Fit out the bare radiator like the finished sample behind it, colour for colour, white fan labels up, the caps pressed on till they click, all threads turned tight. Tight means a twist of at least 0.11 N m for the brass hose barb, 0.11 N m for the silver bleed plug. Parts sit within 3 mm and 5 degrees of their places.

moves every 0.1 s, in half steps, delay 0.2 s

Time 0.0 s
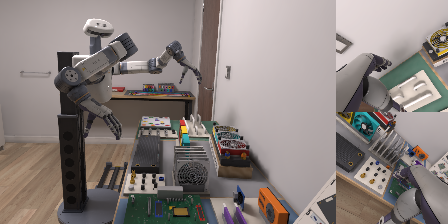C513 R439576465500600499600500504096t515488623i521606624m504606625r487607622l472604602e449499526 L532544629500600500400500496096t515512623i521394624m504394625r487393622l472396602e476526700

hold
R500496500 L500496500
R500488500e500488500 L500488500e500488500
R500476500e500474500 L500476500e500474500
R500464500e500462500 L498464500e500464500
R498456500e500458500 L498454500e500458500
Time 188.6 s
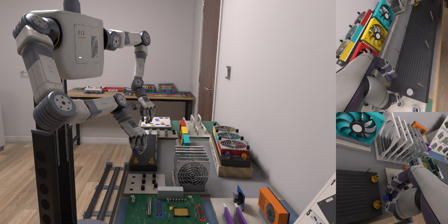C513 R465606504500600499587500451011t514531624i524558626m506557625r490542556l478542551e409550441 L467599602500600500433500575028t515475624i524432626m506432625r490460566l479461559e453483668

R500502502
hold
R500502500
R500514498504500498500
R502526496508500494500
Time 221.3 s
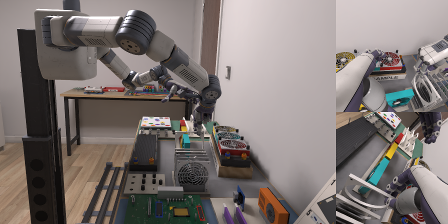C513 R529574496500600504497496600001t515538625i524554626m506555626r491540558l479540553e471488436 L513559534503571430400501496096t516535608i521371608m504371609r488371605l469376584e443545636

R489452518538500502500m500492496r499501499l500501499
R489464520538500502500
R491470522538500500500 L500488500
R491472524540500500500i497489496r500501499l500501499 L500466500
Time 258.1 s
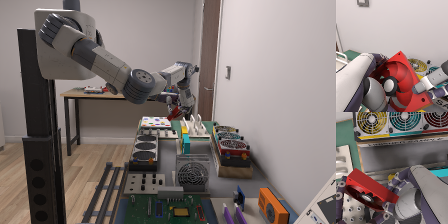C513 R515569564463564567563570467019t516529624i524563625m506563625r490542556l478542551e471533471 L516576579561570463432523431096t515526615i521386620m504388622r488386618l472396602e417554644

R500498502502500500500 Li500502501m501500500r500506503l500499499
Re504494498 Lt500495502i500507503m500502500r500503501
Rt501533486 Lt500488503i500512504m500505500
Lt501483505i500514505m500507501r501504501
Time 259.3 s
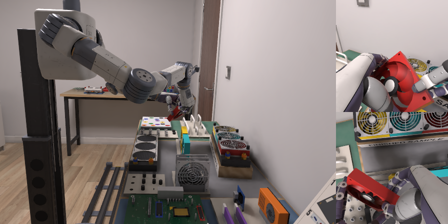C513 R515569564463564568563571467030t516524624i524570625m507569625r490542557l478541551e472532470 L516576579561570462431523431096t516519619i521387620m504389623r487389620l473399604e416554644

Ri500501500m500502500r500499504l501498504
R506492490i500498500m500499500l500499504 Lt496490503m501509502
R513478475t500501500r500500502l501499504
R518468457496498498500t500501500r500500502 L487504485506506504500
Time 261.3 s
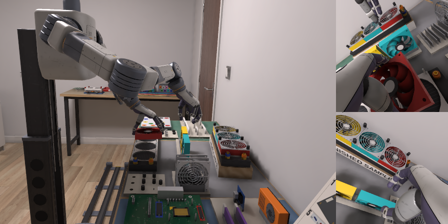C513 R520575517492599508599509492040t515519624i524574625m507575625r490540566l479539559e465522438 L475595525503600497400502495096t515520618i521389621m504390623r487390620l472399604e434563606

R499564482 L496520496
R500554496498498496500 L500504502
hold
R500506500500500500500
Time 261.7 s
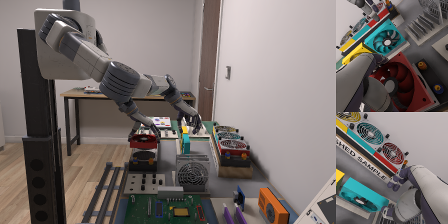C513 R520587511500600500600500499040t515519624i524574625m507575625r490540566l479539559e461526435 L473601523500600500400500498096t515520618i521389621m504390623r487390620l472399604e433564604

hold
hold
hold
hold
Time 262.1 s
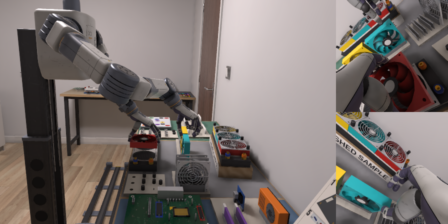C513 R520588511500600500600500499040t515519624i524574625m507575625r490540566l479539559e460527436 L473601523500600500400500498096t515520618i521389621m504390623r487390620l472398604e433564604

hold
L500498500
hold
Lt499491503i499516505m500509502r501506502
hold
R500502500 L500500500
R500516500e502500502 L500510498502502498500
R498532500 L500520498502504496500
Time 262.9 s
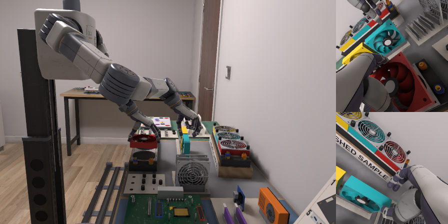C513 R520588511500600500600500499040t515519624i524574625m507575625r490540566l479539559e460527436 L473601523500600500400500498096t516521618i521389621m504391624r488391621l472398603e433564604

R500540500 L502520498
R500540498 L502514500
R500524500 L500510500t496490503m500507501
R500508500 L500510500
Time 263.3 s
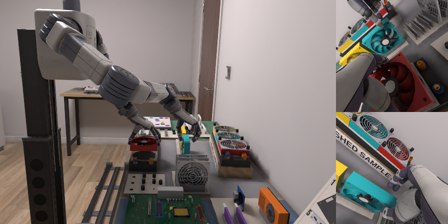C513 R520595511500600500600500499040t515519624i524574625m507575625r490540566l479539559e460529437 L473605522502600501400502500096t517522618i521389621m504391624r488391621l472398603e432564604

L500514500
L498520500
L498528500
L500534500
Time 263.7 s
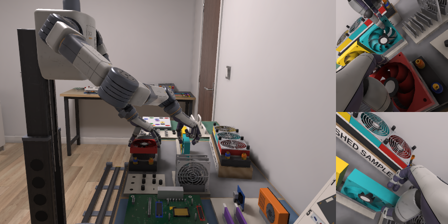C513 R520596511500600500600500499040t515519624i524574625m507575625r490540566l479539559e460530437 L473608522502600501400502500096t515522618i521389621m504391624r488391621l472398603e431565604

L500532500
L500524500500500498500e500500502
L498512500
hold
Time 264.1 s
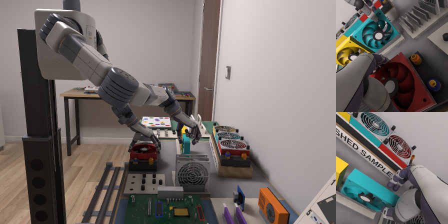C513 R520596511500600500600500499040t515519624i524574625m507575625r490540566l479539559e460530437 L473615522502600501400502500096t515522618i521389621m504391624r488391621l472397603e430565604

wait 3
Rt500505500i500495500m500495500 Lt500494502i500508503m500504501r500503501l500499500
Lt500501500i500500501m500501500r500501500
Rt500505500i500495500m500495500 L500500500t500502499i500498499m500498499r500498499l500499499
Rt500504500i500495500m500495500 Lt500504497i500498497m500496497r500496498l500497498
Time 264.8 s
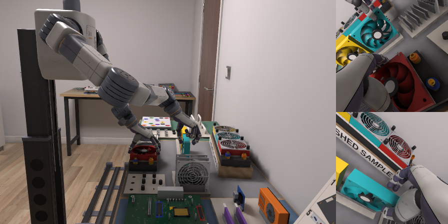C513 R520596511500600500600500499035t515522624i524572625m507572625r490540566l479539559e460530437 L473615522502600501400502500096t516522618i521388621m504390624r487391621l472397603e430565604

Rt500504500i500495500m500495500 Lt504507494i500493493m500487491r500486490l500486490
Rt500504500i500495500m500495500 Lt500514486i500484484m500485488r500484487l498480482
Rt500504500i500495500m500495500 Lt498508491i500486488m500489491r500488490
Rt500501500i500499500m500499500 Li500493495m500492494r500492494l498492491
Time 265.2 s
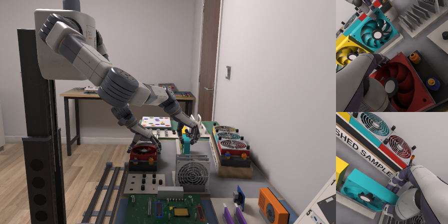C513 R520596511500600500600500499024t515527624i524565626m506566625r490540566l479539559e460530437 L473615522502600501400502500096t518530613i521381616m504381618r487381614l472387596e430565604

Rt501514496i499494498m499495497r500500499l500501499 Lt499500500r500496497l499496496
Rt502527490i498488495m499489494r500500497l500500498
Rt503535485i497483493m499484492l501500497 Ll499498498
Rt504533486r500500497l501500497
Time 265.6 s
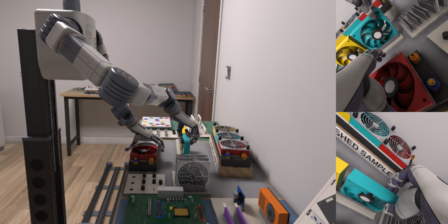C513 R520596511500600500600500499020t515528624i524564625m506564625r490540565l479539559e460530437 L473615522502600501400502500096t515536606i521371607m504371610r487370606l470377586e430565604

R500486500i498482494m499484493r500500497 L500484500
R500462500r500500497l500500498 L500458500
R500438500r500500497l500500498 L506430502498498498500
R500422500e511464488 L514412503494494494500e520488503
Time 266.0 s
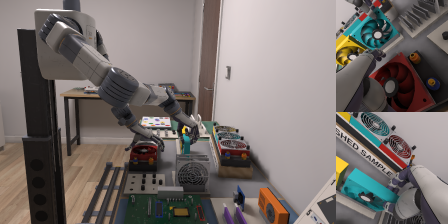C513 R520594511500600500600500499019t515530624i524564625m505564625r490540561l479539555e460528436 L473613522502600501400502500096t515536607i521371608m504370609r487370605l469376585e431565604

R502412500502502502500m500484493r500501497l500501498e513458487 L528408507488488491500e522488505
R506408498506506508500e514458489 L542418510483482485500e516490507
R508418496513512513500e512464491 L551426512481480481500
R512436493519518519500r500501499l500501499 L552428510479478481500
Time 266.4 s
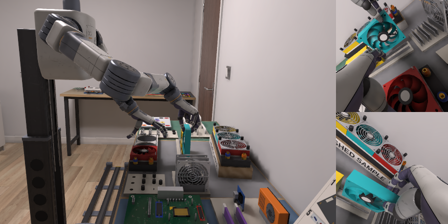C513 R520578511499600501600501498019t515530624i525563625m506564625r490540558l479540553e462521434 L478595523508600495401507493096t515536607i521371608m504370609r487370605l469376585e435563606

R514460493521520523500 L552432510477478481500
R516472493521522525500 L552432510477478479500
R516478493521522525500i496482493r499501499l500501499 L555430512479478479500e514492497
R516482493523522523500 L552430510479478479500e518490493
